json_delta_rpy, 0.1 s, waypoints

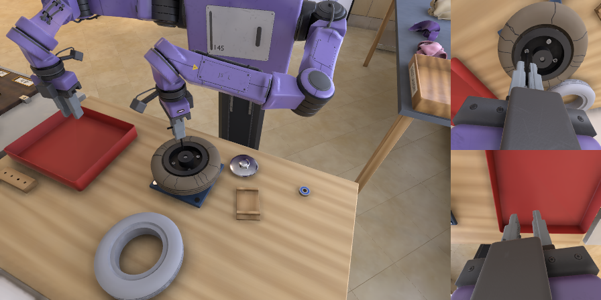R 431 -420 172, 0 0 -100, 0 -100 0, 25. L 428 -103 159, 0 0 -100, 75 66 0, 8. Base. Camera 898 123 637, -67 -13 -73, -22 98 2

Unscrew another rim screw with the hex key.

{"right": {"position": {"x": -0.6, "y": 0.4, "z": 0.2}, "rotation": {"roll": 0.2, "pitch": 0.3, "yaw": 0.2}}, "left": {"position": {"x": -1.6, "y": -0.5, "z": -9.2}, "rotation": {"roll": -0.2, "pitch": -0.4, "yaw": -22.4}, "grip": 0.00}, "base": {"forward": 0.5, "left": 0.0, "turn_left": 0.0}}
